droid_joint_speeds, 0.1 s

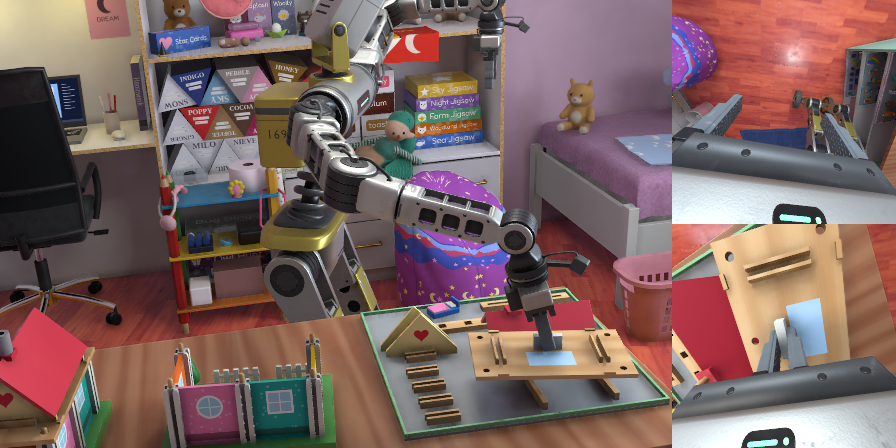R joints 78 65 -91 63 -86 63 -13, 526 -502 896, 26 5 -97, 18 -98 0, 11. L joints -5 118 15 100 119 -94 16, 363 420 1151, 0 0 -100, 0 -100 0, 110. Torso joints 437. Base. Camera 518 -1765 1608, -25 90 -36, 97 24 -6

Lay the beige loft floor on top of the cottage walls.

[0.04, 0.45, -0.02, 0.56, -0.22, -0.01, 0.86, 1.00, 0.00, 0.00, 0.00, 0.01, 0.00, 0.00, 0.01, 0.00, 0.000, 0.000, 0.000, 0.00]
